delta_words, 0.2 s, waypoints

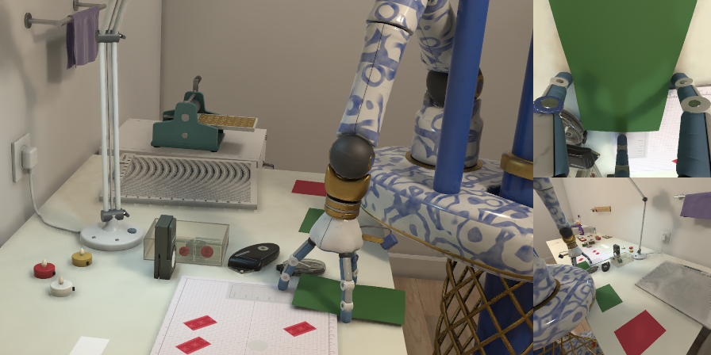R 144 616 1227, -8 100 1, -63 -4 -77, 142, tips 0 -83 147, 70 42 147, -66 38 149. Camera 632, 2 32 95, 100 -6 0

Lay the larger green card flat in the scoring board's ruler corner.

R left 1 up 3 tipaway 0 close 16t500505502i495496502m501500500
